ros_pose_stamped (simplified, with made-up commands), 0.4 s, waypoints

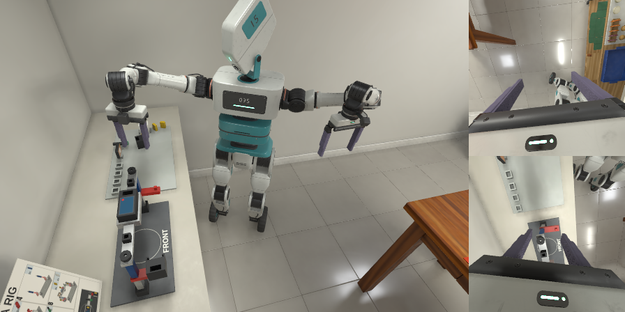R 501 -361 362, 0 -1 -100, -13 99 -1, 77. L 316 414 348, 0 0 -100, 48 -88 0, 128. Base. Camera 1159 141 989, -73 -13 -67, -21 98 4
right_pose: {position: {x: 0.5007, y: -0.3612, z: 0.3621}, orientation: {x: -0.064, y: 0.998, z: -0.004, w: 0.001}}
right_gripper: {position: 0.0765}
left_pose: {position: {x: 0.3161, y: 0.4135, z: 0.3484}, orientation: {x: -0.969, y: -0.247, z: 0.000, w: 0.002}}
left_gripper: {position: 0.1280}
base: {forward: 0.0000, left: 0.0000, turn_left: 0.000}

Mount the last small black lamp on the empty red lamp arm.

right_pose: {position: {x: 0.5025, y: -0.3589, z: 0.3618}, orientation: {x: -0.064, y: 0.998, z: -0.005, w: 0.000}}
left_pose: {position: {x: 0.3168, y: 0.4153, z: 0.3476}, orientation: {x: -0.969, y: -0.247, z: 0.000, w: 0.001}}
base: {forward: -0.0480, left: 0.0030, turn_left: -0.083}
